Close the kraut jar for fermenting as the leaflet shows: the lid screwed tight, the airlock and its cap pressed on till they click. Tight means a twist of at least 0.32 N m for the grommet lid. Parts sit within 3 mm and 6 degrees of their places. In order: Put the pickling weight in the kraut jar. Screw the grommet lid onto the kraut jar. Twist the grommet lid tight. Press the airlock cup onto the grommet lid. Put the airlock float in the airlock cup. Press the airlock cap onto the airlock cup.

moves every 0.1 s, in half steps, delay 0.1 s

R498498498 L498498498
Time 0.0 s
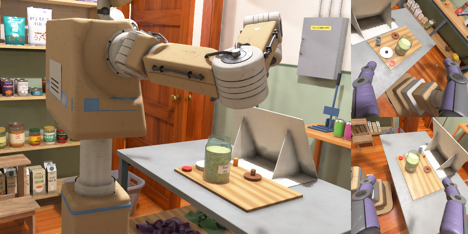C512 R549538521491560580598490519126t500426646i500574647e529515420 L492532625567562460486457411126t500575646i500426647e397510669

B499501497
B497503490
B494506481
R494496500 B491509471
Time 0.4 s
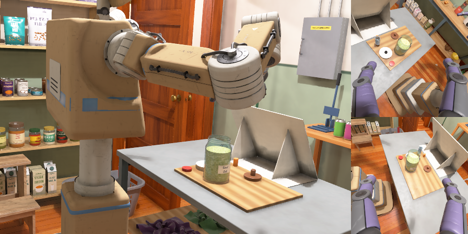C512 R547539518493560580598490516126t500426646i500574647e524515418 L493532624566562458484457411126t500575646i500426647e399510671

B488512461
B486515451
L496498502 B484518444
B482520437
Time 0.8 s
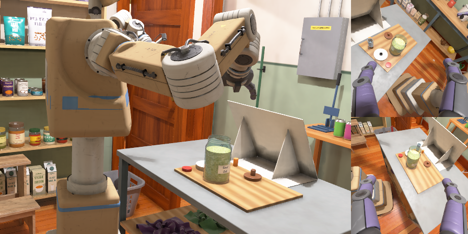C512 R536538508504560580599490503126t500426646i500574647e501515411 L497532619560562450472457414126t500575646i500426647e410510679

B479523429
B479524425
B478525421
B477526418
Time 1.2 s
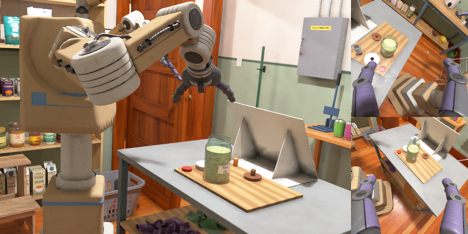C512 R519538495519560578598490484126t500426646i500574647e471515408 L501532613549562439456457421126t500575646i500426647e425510686

B476527418
B475528415
B477526418
B477526418
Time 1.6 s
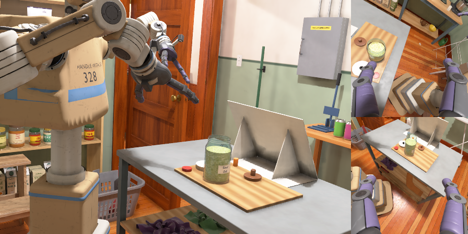C512 R491538484539560570590490458126t500426646i500574647e416515414 L505532602531562428437457436126t500575646i500426647e455510694

B478524424
B479523428
B482521435
B483519441
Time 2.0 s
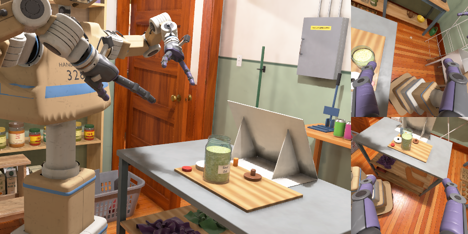C512 R470538481552560561581490442126t500426646i500574647e388515424 L506532594517562424426457449126t500575646i500426647e471510693

B485516450
B488513458
B491510467
B493507477
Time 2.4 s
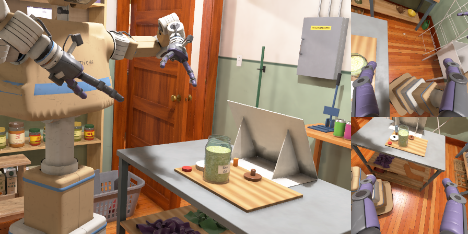C512 R454538481560560553572490431126t500426646i500574647e363515437 L506532588506562422419457460126t500575646i500426647e487510691

B496504488
hold
hold
hold
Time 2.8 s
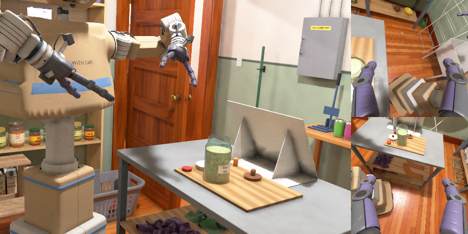C512 R451538482561560551569490429126t500426646i500574647e356515442 L506532586504562422418457462126t500575646i500426647e491510690

L506496496492496498500t500488500i500512500
L518492492480492498500
L530490488470488498500t500489500i500511500
L542486486460484498500t500493499i500510499
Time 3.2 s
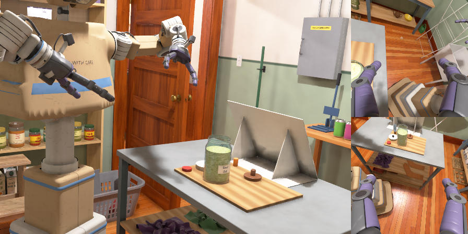C512 R451538482561560551569490429126t500426646i500574647e356515442 L510531584508553415419454463109t500563646i500438647e485508694

L554482486450478498500t500494500i500511500
L564480489444474502500t500494500i500511500
L568480495442470506500t500494500i500512500
L570484501440470511500t500493500i500512500
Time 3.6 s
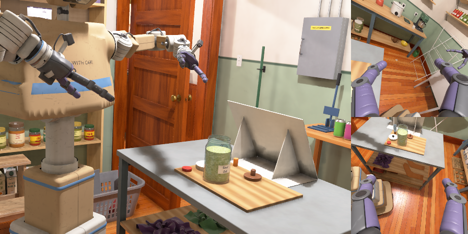C512 R451538482561560551569490429126t500426646i500574647e356515442 L523526581523520405426440470089t500556646i500450647e480505698

L572488509440468515500t500493500i500512500
L572492513442466520500t500492500i500512500
L572498517442466526500t500492500i500512500
L574504521442466530500t500492500i500512500
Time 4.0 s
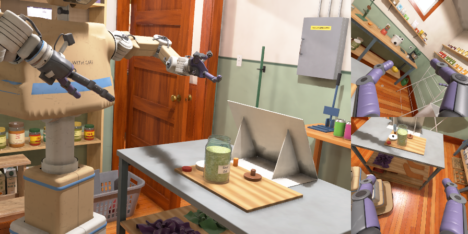C512 R451538482561560551569490429126t500426646i500574647e356515442 L539524584544486411442420483066t500546646i500464647e486515694

L576514527446464534500t500492500i500505500
L576522531446464538500t500491500i500505500
L576532531448464542500t500488500i500503500
L574542531450466548500t500492500i500501500
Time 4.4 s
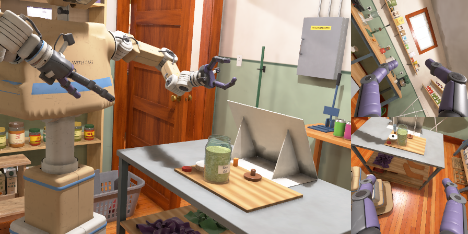C512 R451538482561560551569490429126t500426646i500574647e356515442 L556528590569471434467406506048t500535646i500471647e492530686

L572550531452466550500t500492498i500515496
L568558531456466552500t500496500i500501500e518550452
L566568531458468556500t500491498i500513497e518538454
L560572527460470556500t500499501i500494502
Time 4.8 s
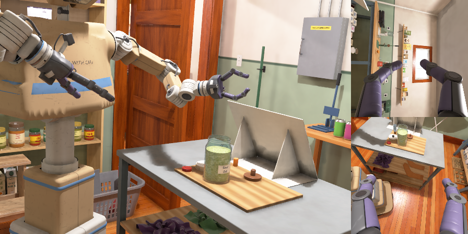C512 R451538482561560551569490429126t500426646i500574647e356515442 L572541598590484460498406533033t500527645i500478646e496540677

L552578522464470558500
L546582520465474560500
L540588516467474562500
L534590512471476562500i500499500
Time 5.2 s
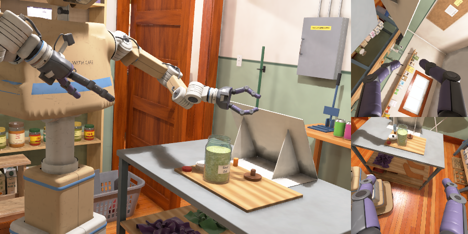C512 R451538481561560551569490429126t500426646i500574647e356515442 L582557602597511477522420556037t500527646i500474647e497542673

L526590510473478562500
L518590510473480562500
L510590506477480562500
L504592504479482564500
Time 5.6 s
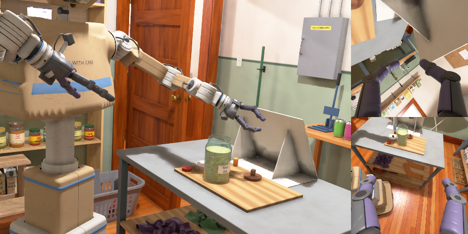C512 R451538482561560551569490429126t500426646i500574647e356515442 L587578604587547486540447575038t500528646i500473647e499544670

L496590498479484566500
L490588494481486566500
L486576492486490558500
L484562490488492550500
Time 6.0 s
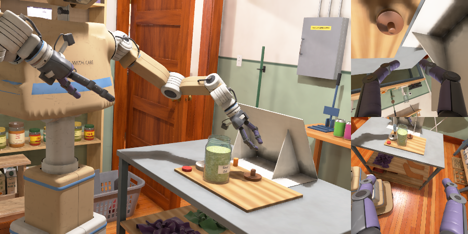C512 R451538482561560551569490429126t500426646i500574647e356515442 L587598603560578485548479585038t500528646i500473647e502550655

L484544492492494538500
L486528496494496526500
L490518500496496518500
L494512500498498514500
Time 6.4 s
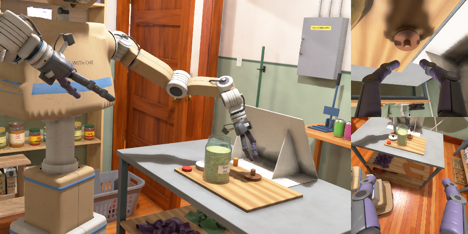C512 R451538482561560551569490429126t500426646i500574647e356515442 L583608601539590481547498588038t500528646i500473647e508546642

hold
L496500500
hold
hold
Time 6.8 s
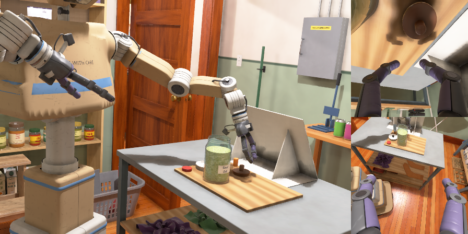C512 R451538482561560551569490429126t500426646i500574647e356515442 L583609601536591481547500588038t500528646i500473647e509545641

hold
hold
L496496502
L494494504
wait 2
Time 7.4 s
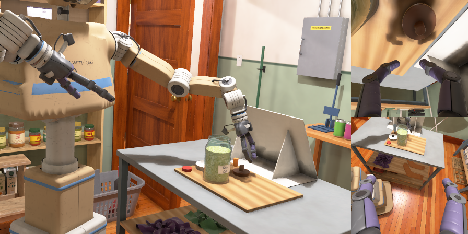C512 R451538482561560551570490429126t500426646i500574647e356515442 L583609601536591481547500588038t500528646i500473647e509545641

L498496500
hold
L494496504500496504500
L488496514502492508500
L482496522504490512500
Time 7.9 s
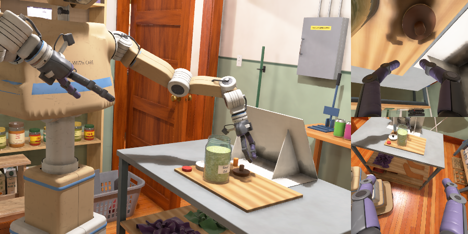C512 R451538482561560551569490429126t500426646i500574647e356515442 L582608602535592482545500589038t500528646i500473647e509544641

L478498530506486518500
L476496532508484520500
L474496530508484518500
L476496526508486516500
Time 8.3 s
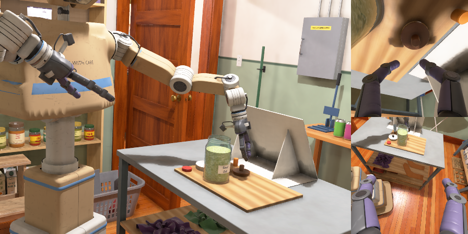C512 R451538482561560551569490429126t500426646i500574647e356515442 L578608607525596489536501593038t500528646i500473647e511540639

L482496522506488514500
L488496514504492508500
L492496506
hold
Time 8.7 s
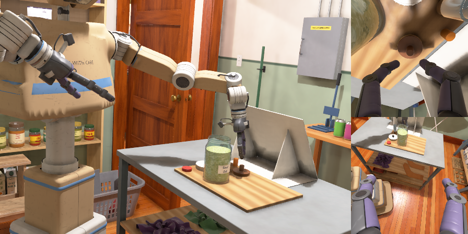C512 R451538482561560551569490429126t500426646i500574647e356515442 L575608611518598494529501596038t500528646i500473647e512537637

hold
hold
L498512502t500497499i500504499
L498526502502500502500t500493498i500510497
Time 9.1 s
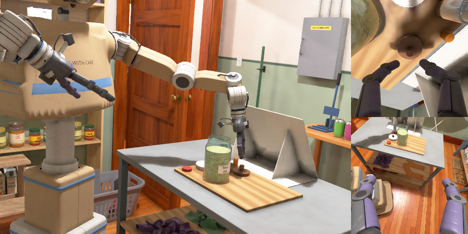C512 R451538482561560551569490429126t500426646i500574647e356515442 L575609611518598494529501596038t500527646i500473647e512537637

L498530502t500497499i500504499
L498524502t500501501i500499501
L498522502
L498520500t500502501
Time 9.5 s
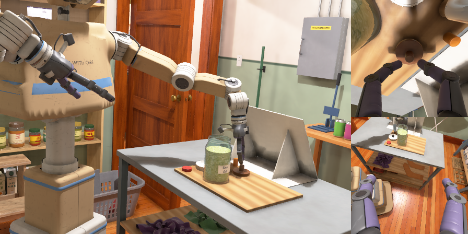C512 R451538481561560551569490429126t500426646i500574647e356515442 L575615611516599495529500596031t500524646i500477646e512538635

L498520500
L498518502i500499500
L498510502
hold
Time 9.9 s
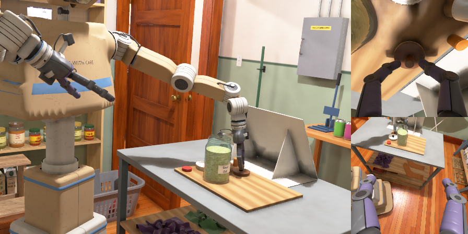C512 R451538481561560551569490429126t500426646i500574647e356515442 L576620611517599495529500596034t500526646i500475647e512539633

hold
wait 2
Lt500494500i500507500
Lt500498499i500503499
Lt500493498i500511497
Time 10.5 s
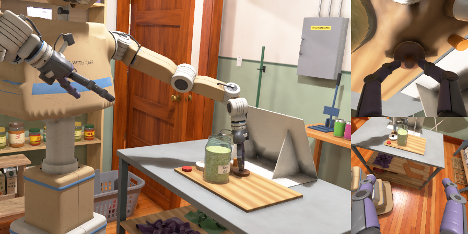C512 R451538482561560551569490429126t500426646i500574647e356515442 L576620611517598495529500596027t500522646i500479647e512539633

Lt500495500i500505500
Lt500497501
Lt500498501i500497501
Lt500498500i500501500
Lt500494498i500510497
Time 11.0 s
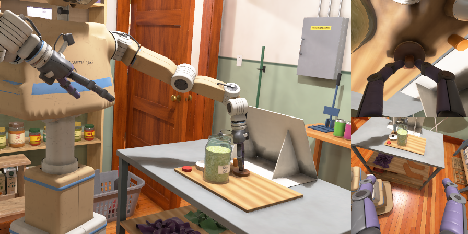C512 R451538481561560551569490429126t500426646i500574647e356515442 L576620611517598495529500596020t500518646i500482647e512539633

Lt500489495i500519493
Lt500486494i500523490
Lt500486494i500520491
Lt500486494i500520491
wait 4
L494494500
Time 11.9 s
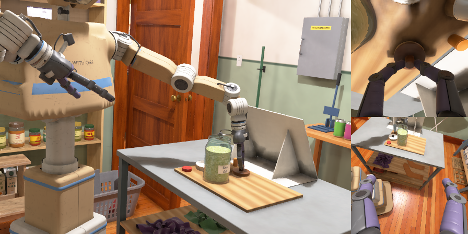C512 R451538482561560551569490429126t500426646i500574647e356515442 L576620611517598495529500596014t500516645i500485646e512539633

hold
L494496502
hold
hold
L496494502
